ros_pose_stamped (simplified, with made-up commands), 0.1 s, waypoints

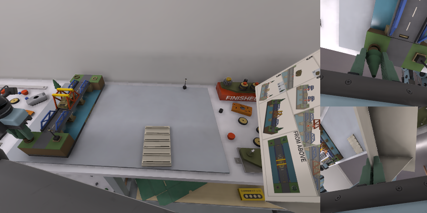R 479 -365 1256, 5 51 -86, -7 -86 -51, 3. L 293 557 960, -1 9 -100, 20 -97 -9, 30. Base. Head 15 46. Camera 139 21 1403, 67 18 -72, 26 -97 0
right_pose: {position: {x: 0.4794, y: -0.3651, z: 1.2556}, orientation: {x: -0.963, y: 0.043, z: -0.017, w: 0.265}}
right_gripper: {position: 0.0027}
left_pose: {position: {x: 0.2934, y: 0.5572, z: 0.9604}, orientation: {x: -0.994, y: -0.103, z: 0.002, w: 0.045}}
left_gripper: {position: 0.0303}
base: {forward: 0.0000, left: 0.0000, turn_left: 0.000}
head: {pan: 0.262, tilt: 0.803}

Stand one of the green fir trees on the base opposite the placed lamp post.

right_pose: {position: {x: 0.4801, y: -0.3642, z: 1.2571}, orientation: {x: -0.963, y: 0.043, z: -0.017, w: 0.266}}
right_gripper: {position: 0.0033}
left_pose: {position: {x: 0.2939, y: 0.5552, z: 0.9564}, orientation: {x: -0.993, y: -0.104, z: 0.003, w: 0.047}}
left_gripper: {position: 0.0244}
base: {forward: 0.0000, left: -0.0001, turn_left: 0.000}
head: {pan: 0.269, tilt: 0.803}
